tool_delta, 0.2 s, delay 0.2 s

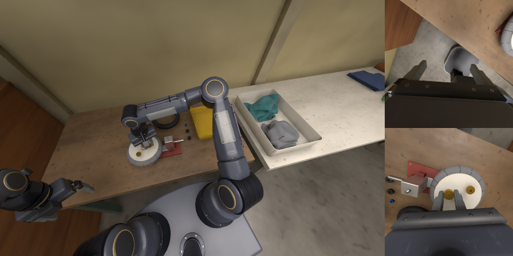R -223 582 320, 0 100 0, -80 0 -59, 25. L -418 517 57, 0 100 0, 73 0 68, 110. Base. Camera 1508, 0 80 59, 100 0 0

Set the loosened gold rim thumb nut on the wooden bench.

R550544505500500597475 L500500500
